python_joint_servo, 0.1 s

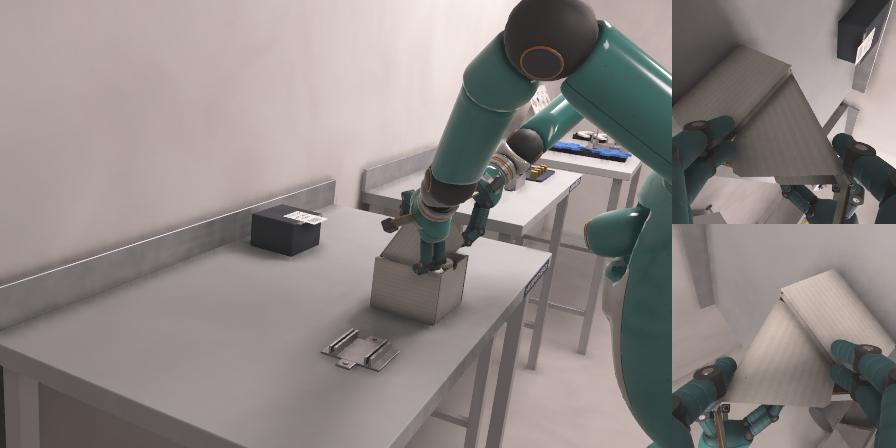R joints 107 87 -108 133 -126 16 59, 449 -130 1006, 48 63 -61, -58 -29 -76, 78, tips 0 -49 146, 12 46 147, -12 46 146. L joints 132 57 -134 120 -66 -7 15, 469 15 1009, 32 -71 -62, 54 -40 74, 80, tips 0 49 145, 12 -48 146, -12 -48 147. Torso joints 471. Base. Camera 227 1154 1355, 31 -91 -28, -93 -35 9
right.servo_j([1.875, 1.518, -1.885, 2.321, -2.191, 0.277, 1.037])
right.gripper.move(0.078)
right.move_thumb(0.000, -0.049, 0.146)
right.move_index(0.012, 0.046, 0.147)
right.move_middle(-0.012, 0.046, 0.146)
left.servo_j([2.304, 0.998, -2.331, 2.093, -1.155, -0.127, 0.261])
left.gripper.move(0.080)
left.move_thumb(0.000, 0.049, 0.145)
left.move_index(0.012, -0.048, 0.146)
left.move_middle(-0.012, -0.048, 0.147)
torso.move(0.471)
base.move(0.000, 0.000, 0.000)

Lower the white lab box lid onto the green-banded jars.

right.servo_j([1.885, 1.524, -1.890, 2.324, -2.185, 0.277, 1.032])
right.move_thumb(0.000, -0.048, 0.146)
right.move_index(0.012, 0.047, 0.147)
right.move_middle(-0.012, 0.047, 0.146)
left.servo_j([2.167, 1.120, -2.044, 2.030, -1.131, 0.229, 0.294])
left.gripper.move(0.082)
left.move_thumb(0.000, 0.051, 0.145)
left.move_index(0.012, -0.049, 0.146)
left.move_middle(-0.012, -0.049, 0.147)
torso.move(0.470)
